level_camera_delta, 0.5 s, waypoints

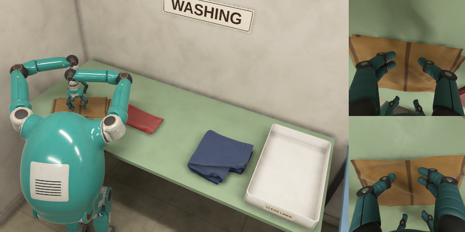R -546 1225 1462, 1 100 0, -100 1 -9, 47, tips 0 -33 146, 12 32 147, -12 31 147. L -579 1228 1619, 1 100 0, 99 -1 16, 47, tips 0 33 146, 12 -31 146, -12 -32 146. Base. Camera 1297, 2 66 75, 100 -3 0

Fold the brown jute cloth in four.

R546499522500500500480t500510499i500491499m500491499 L454499495499458500490t500492500i500506500m500505500 B500500500
